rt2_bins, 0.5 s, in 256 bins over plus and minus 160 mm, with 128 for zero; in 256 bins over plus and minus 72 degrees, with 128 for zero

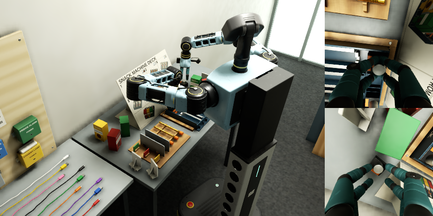R 554 -157 887, 0 0 -100, -70 71 0, 26, tips 19 -21 131, 19 21 131, -19 21 131, -19 -21 131. L 398 73 853, 1 0 -100, 93 36 1, 0, tips 19 6 130, 19 -5 131, -19 -6 131, -19 5 131. Base. Camera -634 978 1948, 61 -49 -63, -62 -78 1

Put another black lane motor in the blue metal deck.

0 129 127 127 128 128 128 196 128 128 128 128 128 128 128 128 128 128 128 128 128 128 139 128 128 128 255 128 128 128 128 128 128 128 128 128 128 128 128 128 128 128
